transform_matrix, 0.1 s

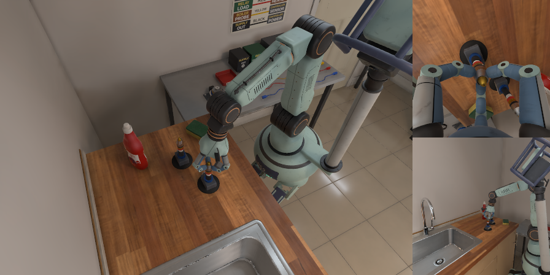R 391 -6 110, 21 -1 -98, 45 -89 10, 20, tips 0 -19 132, 15 9 131, -15 8 132. Base. Camera 693 372 834, -40 -51 -76, -79 62 0
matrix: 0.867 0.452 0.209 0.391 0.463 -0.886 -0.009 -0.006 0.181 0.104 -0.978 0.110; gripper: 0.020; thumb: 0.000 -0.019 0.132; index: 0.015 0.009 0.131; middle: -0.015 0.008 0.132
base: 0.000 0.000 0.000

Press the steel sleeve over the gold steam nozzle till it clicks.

matrix: 0.867 0.451 0.209 0.392 0.463 -0.886 -0.009 -0.005 0.182 0.105 -0.978 0.110; gripper: 0.005; thumb: 0.000 -0.005 0.122; index: -0.001 -0.002 0.120; middle: 0.005 -0.005 0.115
